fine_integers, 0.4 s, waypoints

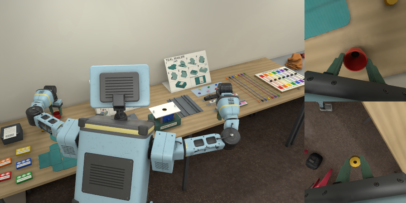R 461 -531 1015, 0 0 -100, 98 20 0, 25. L 484 648 846, -1 0 -100, -10 99 0, 57. Base. Camera -805 -376 2002, 79 17 -58, 20 -98 -1
46052,-53098,101497,-19817,-24319,14,2498,48443,64820,84631,1616,-31231,-40,5650,0,0,0

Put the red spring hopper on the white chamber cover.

46034,-53107,101510,-19820,-24316,8,1368,48571,63532,96598,1621,-31251,-42,5188,1,3,0
